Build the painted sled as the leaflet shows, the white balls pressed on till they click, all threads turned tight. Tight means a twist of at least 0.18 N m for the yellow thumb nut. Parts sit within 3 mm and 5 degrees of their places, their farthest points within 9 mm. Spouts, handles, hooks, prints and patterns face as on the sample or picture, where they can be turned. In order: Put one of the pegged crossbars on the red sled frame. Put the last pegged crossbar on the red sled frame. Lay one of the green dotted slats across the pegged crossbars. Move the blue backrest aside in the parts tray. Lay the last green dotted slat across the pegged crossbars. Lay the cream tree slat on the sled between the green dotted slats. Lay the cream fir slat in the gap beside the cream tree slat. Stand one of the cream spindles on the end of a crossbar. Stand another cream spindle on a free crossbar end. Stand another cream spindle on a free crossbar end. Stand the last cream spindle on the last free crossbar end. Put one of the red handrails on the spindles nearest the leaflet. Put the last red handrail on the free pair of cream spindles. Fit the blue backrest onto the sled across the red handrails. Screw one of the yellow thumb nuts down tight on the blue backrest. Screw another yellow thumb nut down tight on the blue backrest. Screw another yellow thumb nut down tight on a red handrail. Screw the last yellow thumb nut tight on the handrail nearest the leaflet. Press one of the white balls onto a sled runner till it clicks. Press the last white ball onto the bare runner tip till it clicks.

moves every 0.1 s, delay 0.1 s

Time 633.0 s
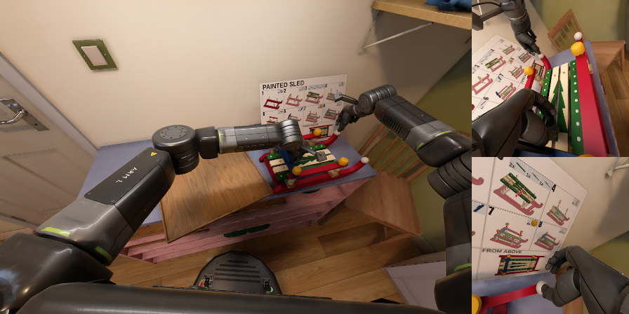C551 R614616390500600500539500592028t514527623i524570625m506570625r490540566l478539560e611564289 L556626349500600500429500430016t515469624i524438625m506438625r490460566l479461560e462571314 E503549

R499520497t503497502
R499522497t504496502
R499524497t504494502 Lt504512503
R499526497t504492503 L497518498
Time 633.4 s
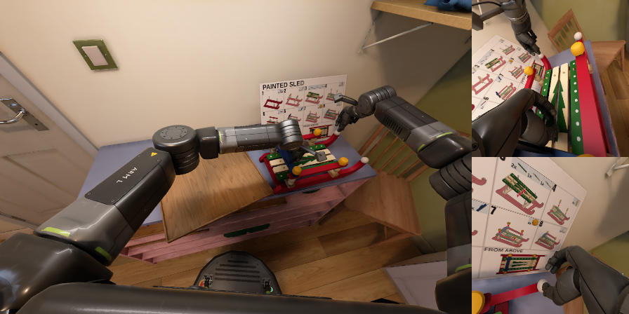C550 R614616389499600501539499592025t514530623i524570625m506570625r490540566l478539560e612564288 L557626350500600500429501430016t515469624i523438625m506438625r490460566l479461560e463571314 E503549

R501502503500500500500t505490503 Lt504512503
Rt504491503
R501499505501500500500t503492502
Rt498500499 Lt504512502
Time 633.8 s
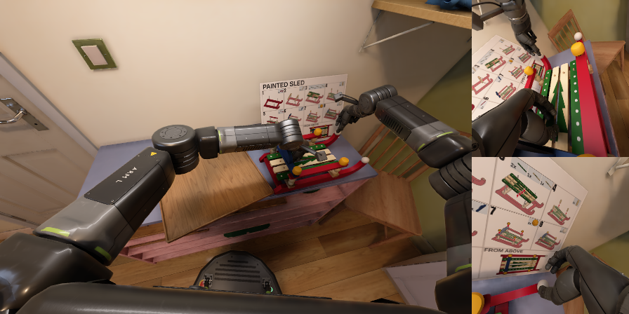C551 R614616389499600500539500592034t518521626i524570625m506570625r490540566l478539560e611564288 L556626349500600500429500430016t515469624i524438626m506438625r490460566l479461560e462570313 E503549

Rt497503498
Rt497504498
R500498502t497504499 Li501500500
R503494506 L496518497
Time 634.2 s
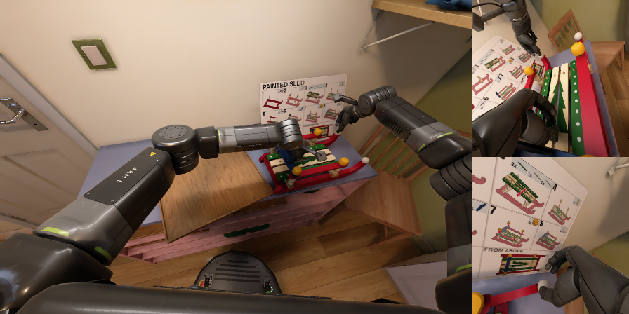C551 R613616389499600501539500592033t516522624i524570625m506570625r490540566l478539560e612564287 L556626349501600500429500430016t515469624i524438625m506438625r490460566l479461560e462570313 E503549

R505491508500500499500t498503499 Lt504511502
R503492506 L496517497t503510502
R500495503t501500500 Li499500500
hold
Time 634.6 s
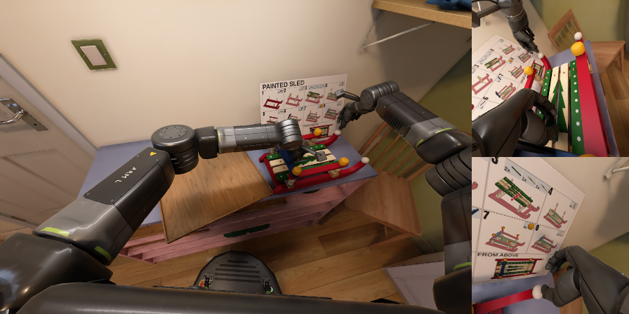C551 R615613391500600501539500592030t514525624i524570625m506570625r490540566l478539560e610563289 L556626349500600500429500430016t515469624i524438625m506438625r490460566l479461560e462570313 E503549

R499498500 Lm500499500
hold
hold
hold
L498512499
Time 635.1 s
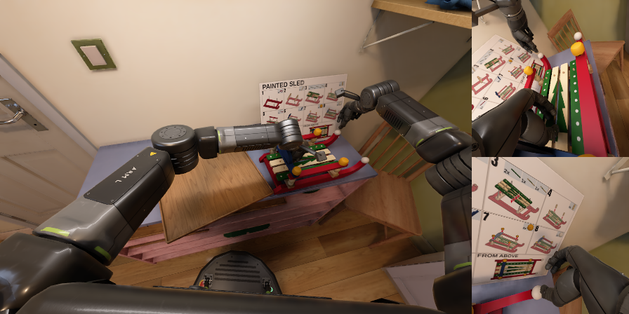C551 R615613391500600501539499592031t515524624i524570625m506570625r490540566l478539560e609563289 L556626349500600500429500430016t515468624i524438625m506437625r490460566l479461560e462570313 E503549

L500507501
L501502502
L502497502t503508502i500498500
L501492501i500499500
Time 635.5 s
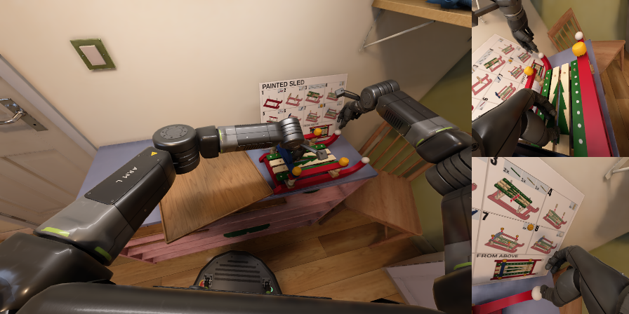C551 R615613391500600500539500592031t515524624i524570625m506570625r490540566l478539560e609563289 L556625349500600499429499430021t517473625i523438625m506437625r490460566l479461560e462570312 E503549

L500488499t501502501
Lt498494499
L498496499t497492498
Lt497492498
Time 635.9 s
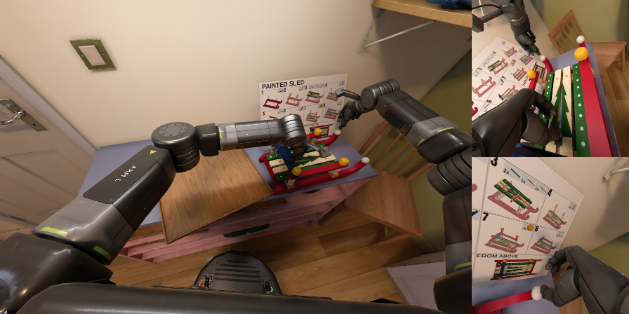C551 R614613391500600501539499592031t515524624i524570625m506570625r490540566l478539560e609563288 L557622349500600500429500430023t517475626i523437625m506437625r490460566l479461560e462569313 E503549

hold
hold
R499488498t500494500i500506500m500506500 L499489499t500506500i500494500m500494500
R499476498t500490500i500510500m500510500 L499477499t500512500i500488500m500488500
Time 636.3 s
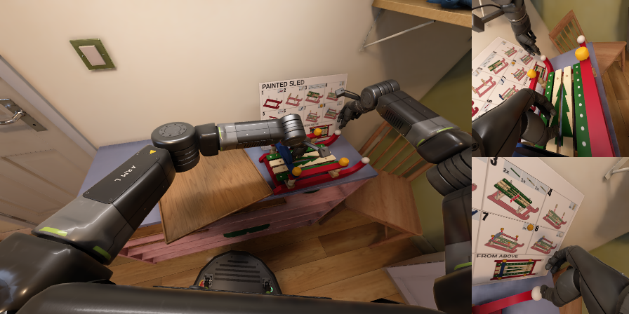C551 R614613390500600500539500592031t515524624i524570625m506570625r490540566l478539560e609563288 L557622349500600500429500430017t515469624i523437625m506437625r490460566l479461560e462569312 E503549

R499462499 L499462499t500516500i500484500m500484500
R498455499 L499455499e501475503
R498451499m500501500 L499451499e503469503
R498453499 L499454499e503464502
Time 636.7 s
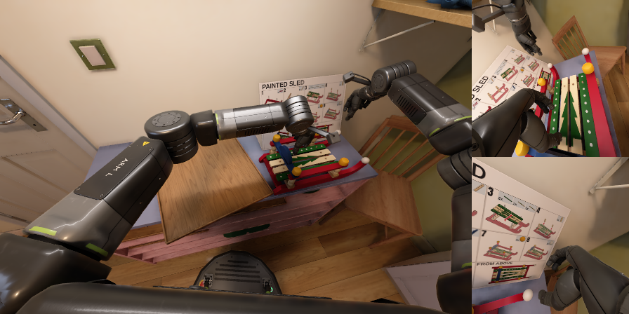C551 R615597390500600501539499592050t515515624i524579626m506580625r490540566l478539560e610558289 L557607349500600500429500430048t515484624i523421625m506421625r490460566l479461560e461562314 E503549

R499463499 L499463499e503470501
R499473499 L499473499
R499485499 L499486499
L499494499
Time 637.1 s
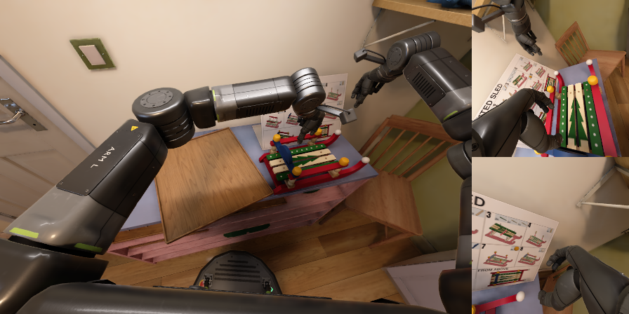C551 R615583390500600501539499592050t515514624i524579626m506579625r490540566l478539560e609551290 L557593349500600500429500430051t515486624i523421625m506420625r490460566l479461560e462550315 E503549

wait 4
R499499498
hold
hold
R498498498
hold
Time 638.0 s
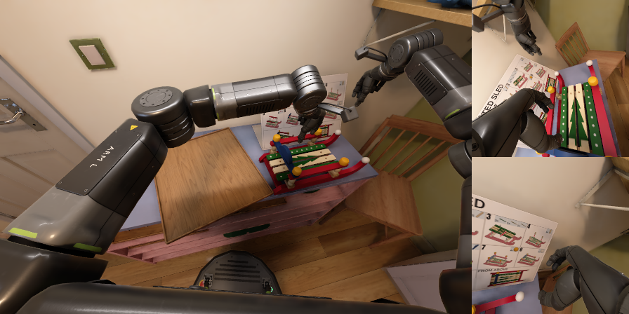C551 R615583390500600501539499592050t515514624i524579626m506579625r490540566l478539560e609550290 L557592349500600500429500430051t515486624i523421625m506420625r490460566l479461560e462549314 E503549

hold
hold
hold
hold
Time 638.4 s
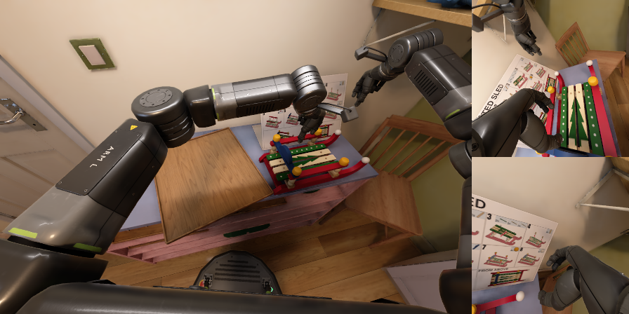C551 R614583390500600501539499592050t515514624i524579626m506579625r490540566l478539560e609550290 L557592349500600500429500430051t515486624i523421625m506420625r490460566l479461560e462549314 E503549

hold
hold
hold
hold
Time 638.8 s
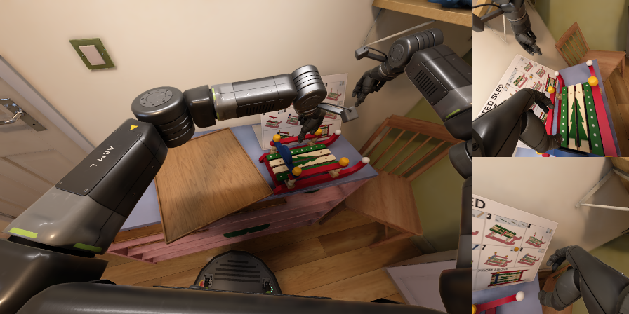C551 R614583390500600501539499592050t515514624i524579626m506579625r490540566l478539560e609550290 L557592349500600500429500430051t515486624i523421625m506420625r490460566l479461560e462549314 E503549

done
